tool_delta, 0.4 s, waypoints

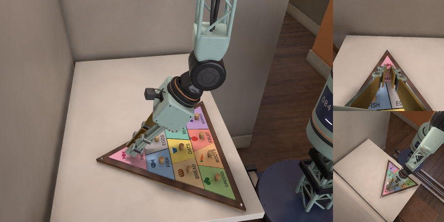R -95 647 593, -57 82 0, 0 0 100, 14. Camera 698, 0 65 76, 100 0 0

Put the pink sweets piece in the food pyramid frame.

R500500500500500500529
